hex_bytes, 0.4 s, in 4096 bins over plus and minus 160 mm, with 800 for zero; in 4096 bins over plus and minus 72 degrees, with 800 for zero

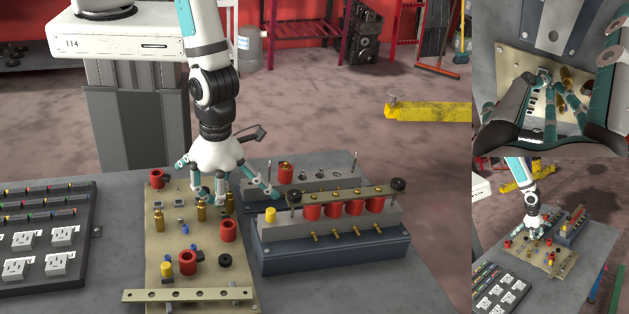R -35 578 679, 0 100 0, -43 0 -90, 11, tips 0 -13 147, 112 -36 130, 8 12 147, -8 11 147, -113 -36 129. Camera 1477, 0 58 82, 100 -1 0

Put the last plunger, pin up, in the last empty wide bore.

7FE80180F800800800FFF8008477DD7EA7FA80D7EB7E47E681E7D07E081B7FF81B
